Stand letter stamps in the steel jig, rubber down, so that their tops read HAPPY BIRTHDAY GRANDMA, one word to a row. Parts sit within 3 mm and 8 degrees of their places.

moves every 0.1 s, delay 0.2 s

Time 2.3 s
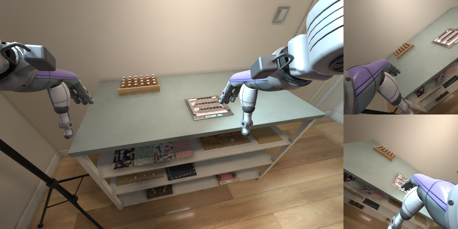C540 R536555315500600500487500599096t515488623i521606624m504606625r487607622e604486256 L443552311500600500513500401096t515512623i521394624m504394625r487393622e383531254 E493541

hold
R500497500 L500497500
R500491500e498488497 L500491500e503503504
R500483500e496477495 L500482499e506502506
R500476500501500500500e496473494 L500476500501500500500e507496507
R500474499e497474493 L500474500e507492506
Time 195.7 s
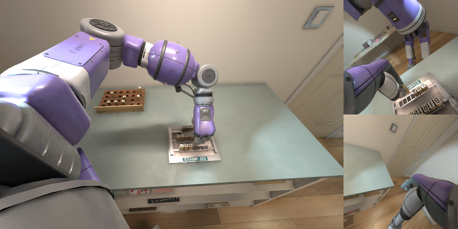C547 R606553245500600500572500570096t515488623i521606624m504606625r487607622e583490154 L520607317500600500494500600003t515467624i516442625m506455564r490458556e455533339 E546547

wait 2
Le505490501
Le508483501
Le509481500
Le508481499
Le508485499
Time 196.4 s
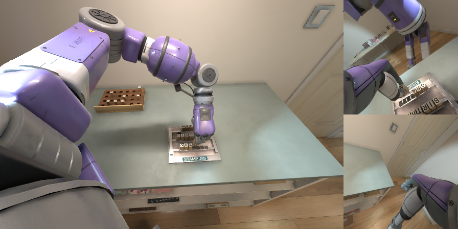C547 R606552245500600500572500570096t515488623i521606624m504606625r487607622e583490153 L520606317500600500494500600003t515467624i516442625m506455564r490458556e457527339 E546547

hold
hold
hold
hold
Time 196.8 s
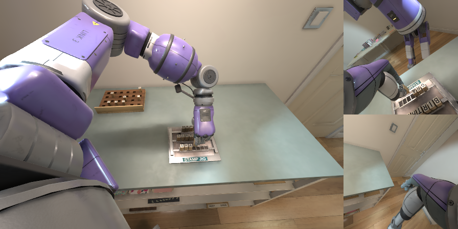C547 R607553245500600500572500570096t515488623i521606624m504606625r487607622e583490154 L521607317500600500494500600003t515467624i516442625m506455564r490458556e459524339 E546547

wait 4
L500503502
L500506504e501509501
L500511503e499513501
L499514502e500517501
L500514501e500514500
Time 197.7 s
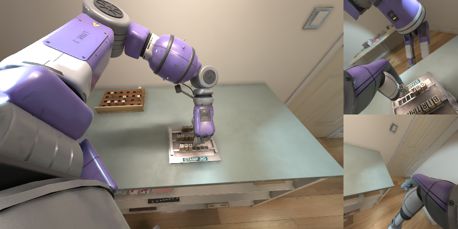C547 R606553245500600500572500570096t515488623i521606624m504606625r487607622e583490153 L520609318500600500494500600003t515467624i516442625m506455564r490458556e459527339 E546547

L500515500e502512500
L501512500e502509500
L500511500e502507500
L500509500
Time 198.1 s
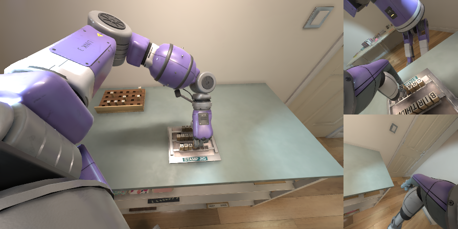C547 R606553245500600500572500570096t515488623i521606624m504606625r487607622e583490153 L520615318500600500494500600003t515467624i516442625m506455564r490458556e459532339 E546547

L500509500
L500506500
L500504500
hold
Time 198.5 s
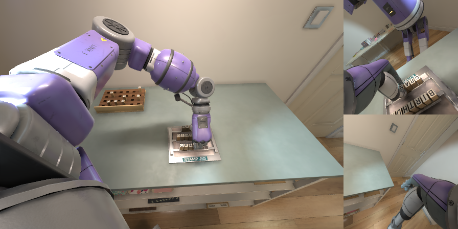C547 R606552245500600500572500570096t515488623i521606624m504606625r487607622e583490153 L520619318500600500494500600003t515467624i516442625m506455564r490458556e460534339 E546547

L500501500
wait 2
Lt500496499i501504499
Lt500501500i500501500
Li500499500
Lt500502500i500498500
Lt500502500i499498500
Lt500503500i499497500
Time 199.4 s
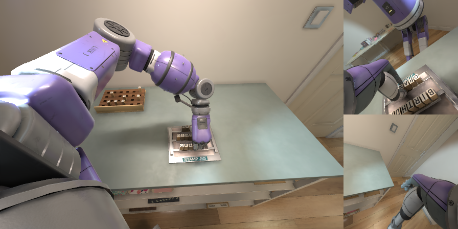C547 R606552245500600500572500570096t515488623i521606624m504606625r487607622e583490153 L520619318500600500494500600005t515468624i516441626m506455564r490458556e460534339 E546547

Li499496500m500500501r500500501
Lt500501500m500501505r500501505
Li500497500m500500505
Lm500501506r500501505
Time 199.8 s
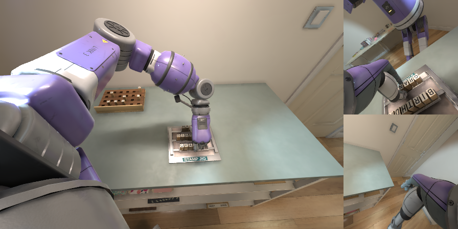C547 R606552245500600500572500570096t515488623i521606624m504606625r487607622e583490153 L520619318500600500494500600010t515471624i515438626m506455564r490458557e460534339 E546547

L500494500m500499504r500501505
L500482500m500500502
L497476503500496500500m500500502r500501503
L490479507500490500500m500500502
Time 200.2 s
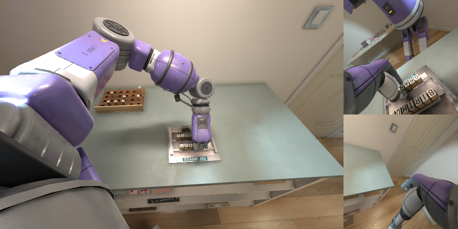C547 R606552245500600500572500570096t515488623i521606624m504606625r487607622e583490153 L520616318500600500494500600011t515471624i515435626m506455571r490460564e459533339 E546547

L482486513500482500500e467491497
L474491519500474500500m500500502e454493493
L468495523500468500500e443499487
L464497526500463500500e440505481
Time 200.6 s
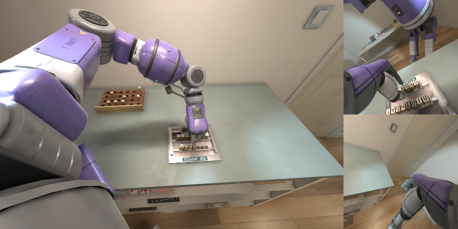C547 R606553245500600500572500570096t515488623i521606624m504606625r487607622e583490153 L513609324500600500468500595010t515471624i515435626m506456573r490460566e444529338 E546547

L462498528499461500500m500501501e438508474
L461500529499460500500
L462501529500461500500
L461500529501460501500
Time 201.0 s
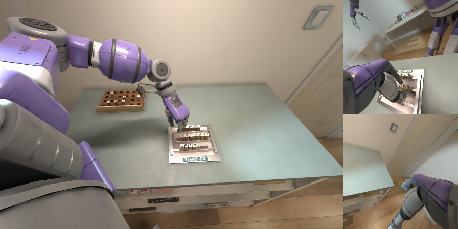C547 R606553245500600500572500570096t515488623i521606624m504606625r487607622e583490153 L497608335500600499422501562010t515471624i515435626m506457574r490460566e418532327 E546547

L461500529500460501500
L462500529500460500500
L461500529500460500500
L461500529501460500500e478502469
